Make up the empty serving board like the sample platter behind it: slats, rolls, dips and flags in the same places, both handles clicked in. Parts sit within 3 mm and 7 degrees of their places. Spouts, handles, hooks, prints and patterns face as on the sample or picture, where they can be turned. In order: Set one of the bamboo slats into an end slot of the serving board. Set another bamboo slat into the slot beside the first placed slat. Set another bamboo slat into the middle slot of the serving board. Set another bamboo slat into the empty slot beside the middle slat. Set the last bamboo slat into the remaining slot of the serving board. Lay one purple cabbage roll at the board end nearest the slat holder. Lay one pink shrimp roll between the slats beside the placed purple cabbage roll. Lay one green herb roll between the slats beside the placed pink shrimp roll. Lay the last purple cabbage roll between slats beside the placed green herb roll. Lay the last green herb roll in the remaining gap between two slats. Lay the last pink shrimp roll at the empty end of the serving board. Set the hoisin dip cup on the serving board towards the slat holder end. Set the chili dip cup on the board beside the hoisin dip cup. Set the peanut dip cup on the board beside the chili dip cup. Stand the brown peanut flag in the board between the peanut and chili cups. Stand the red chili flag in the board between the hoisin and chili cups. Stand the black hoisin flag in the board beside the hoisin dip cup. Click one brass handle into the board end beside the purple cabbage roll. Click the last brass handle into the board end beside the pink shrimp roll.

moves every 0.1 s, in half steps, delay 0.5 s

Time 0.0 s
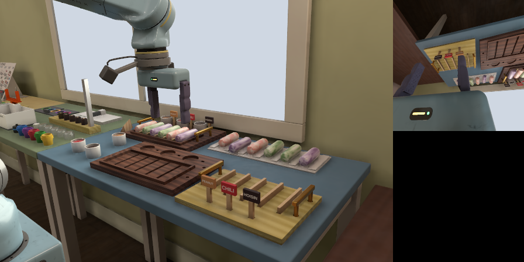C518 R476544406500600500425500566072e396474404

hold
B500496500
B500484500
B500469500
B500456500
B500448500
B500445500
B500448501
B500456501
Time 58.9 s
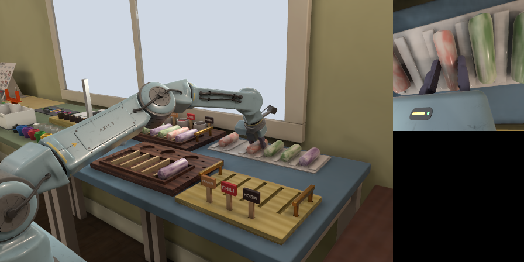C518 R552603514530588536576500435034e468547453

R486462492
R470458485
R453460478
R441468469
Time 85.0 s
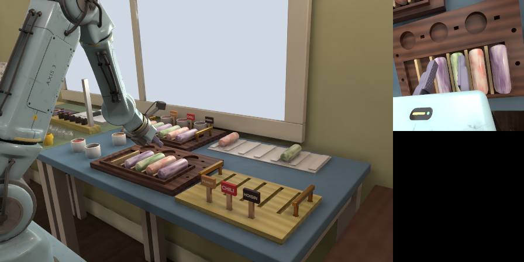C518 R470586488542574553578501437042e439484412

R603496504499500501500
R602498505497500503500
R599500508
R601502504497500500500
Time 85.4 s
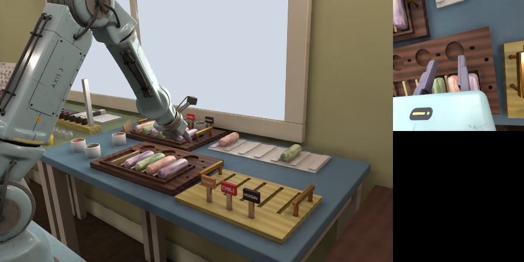C518 R491585489541575552578501437042e444486413

R605502502496500502500
R601502506
R599504505497500500500
R602506502497502500500
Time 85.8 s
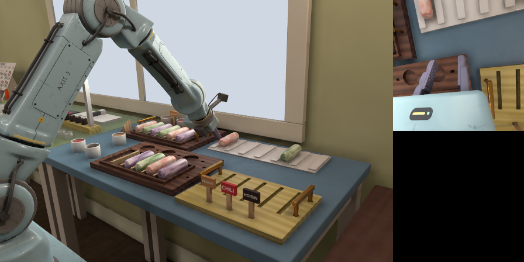C518 R513584491540577550578501437042e448492422

R601508506499500501500
R596510505499500501500
R586512504497500500500
R575512507
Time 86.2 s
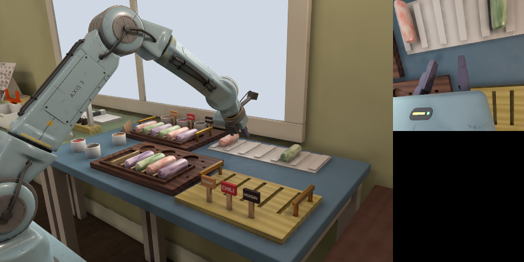C518 R539585492538579548578501437042e459507432

R564512505500500500500
R554514504500500500500
R543514504
R530516503
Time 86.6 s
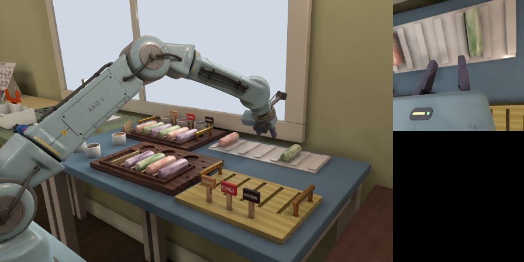C518 R560587493537580546578500437042e472525436

R517516502500500500500
hold
hold
hold
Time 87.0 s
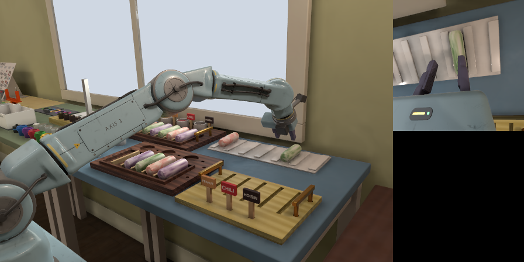C518 R573590494537581546578500437042e481540435

hold
R500508500
R499514499
R497518497
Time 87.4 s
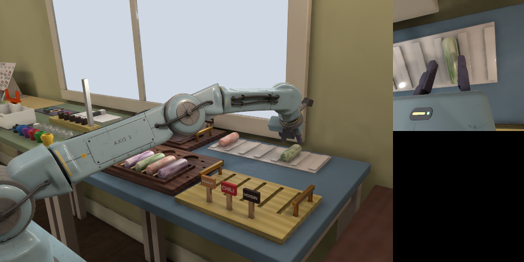C518 R577593494537581545577500437042e486551433

R496520499500502500500
R497524500
R499526501
R497526500
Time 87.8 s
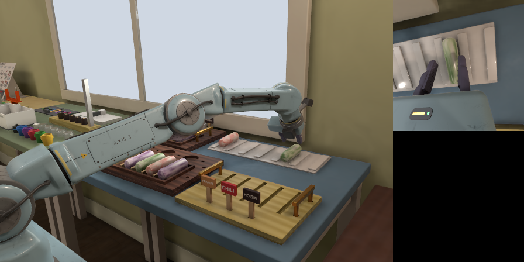C518 R577593494537581546577500437042e486551433

R496520502
R497510503
hold
R500500500
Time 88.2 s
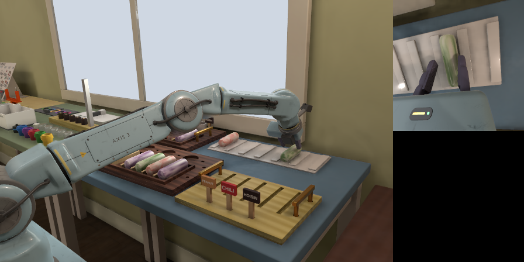C518 R576598494537581545577500436042e485550434

hold
R500500500499500499492
hold
R500498500500500500500
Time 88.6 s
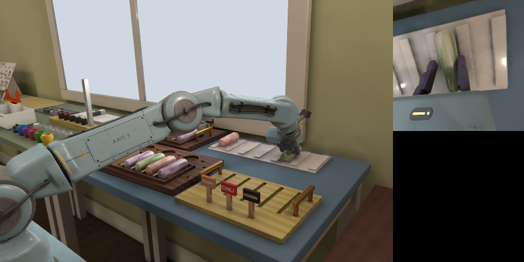C518 R576602494537581545577500436042e484550435

hold
hold
hold
hold
R500500500500500500497
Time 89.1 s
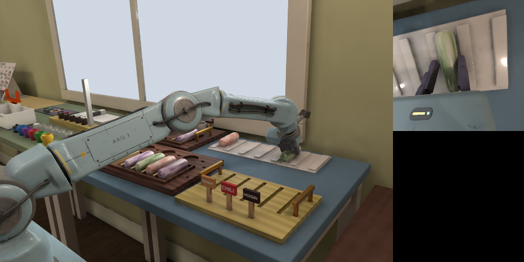C518 R576602495538581545577499436034e484550435

R500500500500500500497
hold
hold
hold
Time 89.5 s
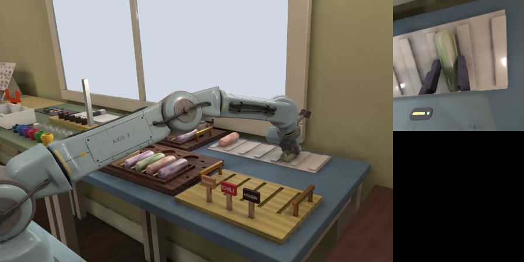C518 R576602495538581545577500436034e484550435

hold
R500490500
R497476500
R484466499
R467464500
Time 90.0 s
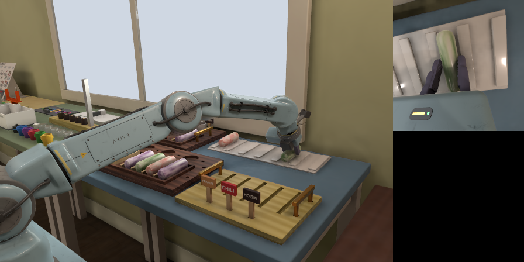C518 R576602495538581545577500436031e484550435

R448466500
R434472501
R421476500
R409480500501500501500
R400480502
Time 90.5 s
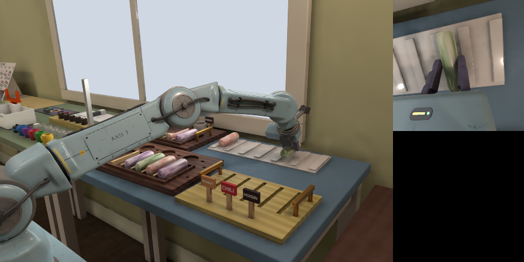C518 R573597494538581545577500436031e480541436

R398484501
R395488501
R398488501
R397490502
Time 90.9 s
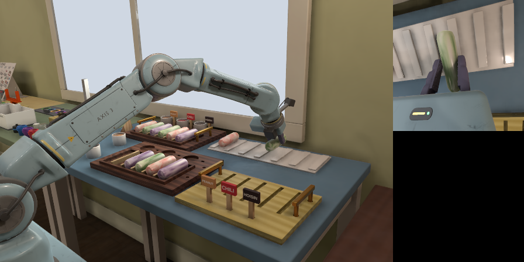C518 R558591495538581545577500436031e467520437

R394492502
R394492502
R397494502501500501500
R397496502
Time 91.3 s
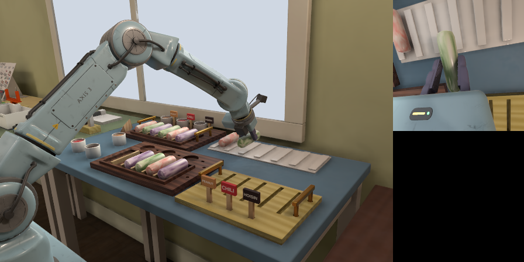C518 R535587495537581546577500437031e453504435

R397496502
R395496504
R397498502
R397500502500498500500
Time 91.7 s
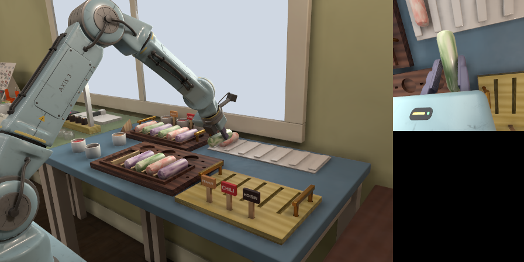C518 R514585495537581545577500437031e442496432

R395502504
R397504502500500503500
R395504504
R401508503
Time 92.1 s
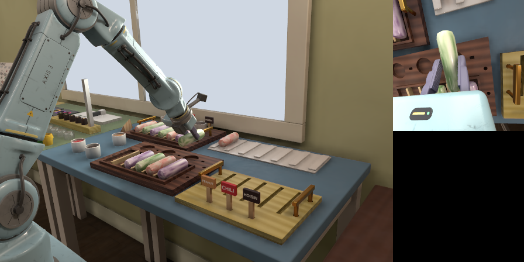C518 R491584495537581546577501437031e429488429

R404514503
R419518501500498500500e460500501
R442524501
R466526501
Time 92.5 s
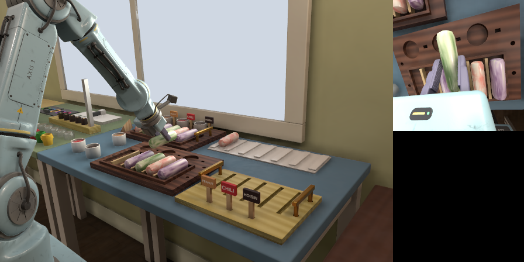C518 R467585495536581546578501437031e416484426

R486528500
R497520500
R501510501
hold
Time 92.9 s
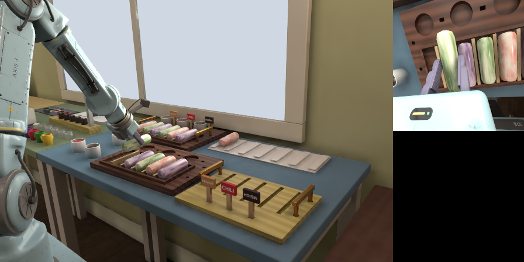C518 R445588495536581547578501438031e403483426

hold
hold
R499506499
R497514500500502500500
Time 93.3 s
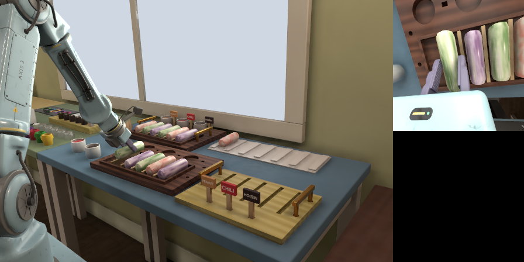C518 R442593495536581547578501438031e406484428

R499518501
R499516501
R500512500
R499510499
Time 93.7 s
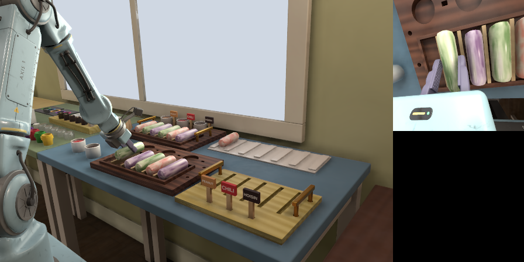C518 R442593495536581547578501438031e407484429

R499508499
hold
hold
hold
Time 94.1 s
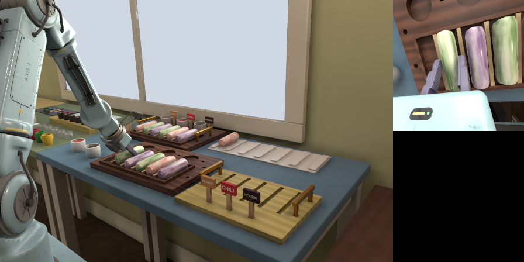C518 R442597495536581546578501437031e409486432

R501500501500500500511
hold
hold
R497500500
R500492500
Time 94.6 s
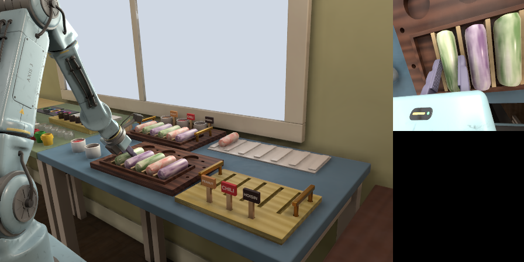C518 R442598495536581546578501437031e410486432

R501476499
R510464501
R523462508
R545464520499500501500
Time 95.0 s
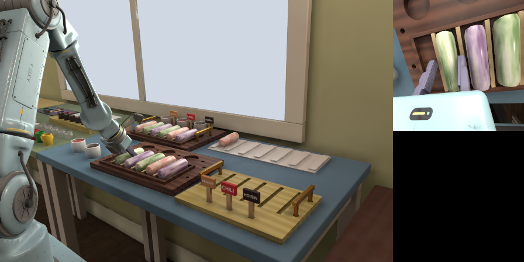C518 R442598495536581546578501437042e410486432

R570472533497498503500
R589476542496498502500
R598480542
R595486545496498502500
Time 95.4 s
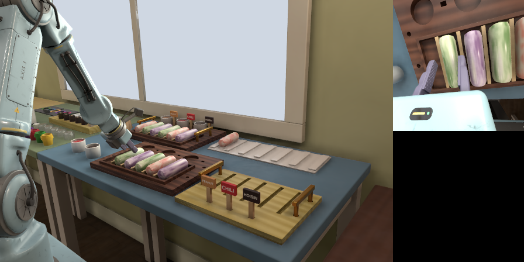C518 R444592495536581546578501437042e407484429

R602490543
R601494545496500502500
R599494543497500503500
R598500545497498503500
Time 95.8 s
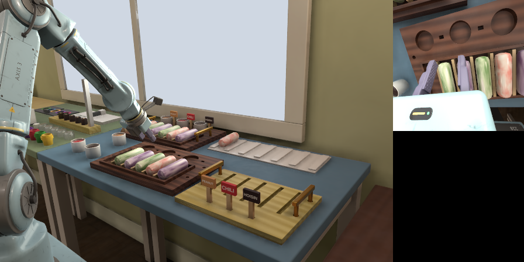C518 R462586505534583545579501438042e403489437

R599500543496498502500
R598502545
R599506546499498501500
R593508544497498503500
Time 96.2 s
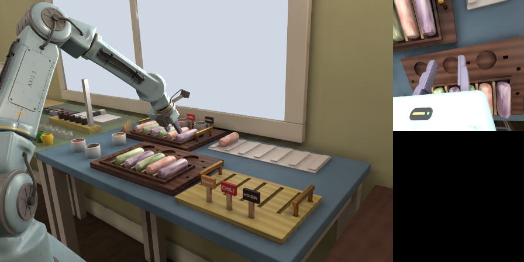C518 R482585514533585542579500438042e409497447

R583510540
R573512536499500501500
R566516532497500500500
R556520528
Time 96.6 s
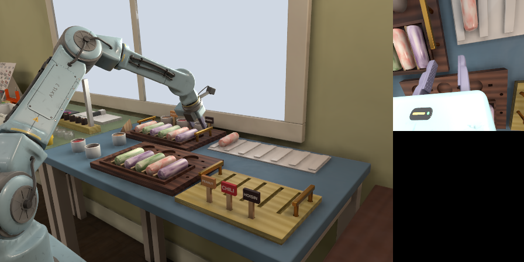C518 R503585524531586540579500439042e423511457

R545520523500498500500
R530520515
R514516508
R504508504
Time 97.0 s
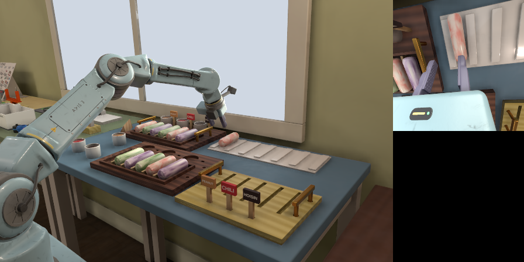C518 R521588532529588538579500439042e441529462

hold
hold
hold
R497504500
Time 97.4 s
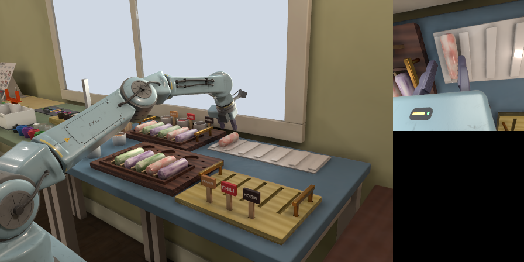C518 R530593536528588537580500440042e455546462

R497512500
R497518500499502501500
R499524499
R497528500500502500500
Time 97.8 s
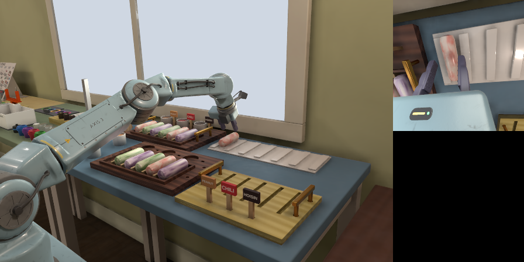C518 R530593536529588538580500440042e456546461

R496528502
R497524503
R497518503
R497510503
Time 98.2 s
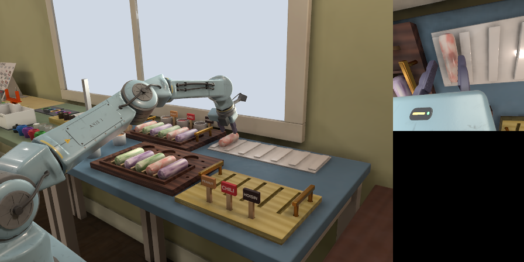C518 R530596536528588537579500439042e455547462

R499504501
hold
hold
R499502499500502500500
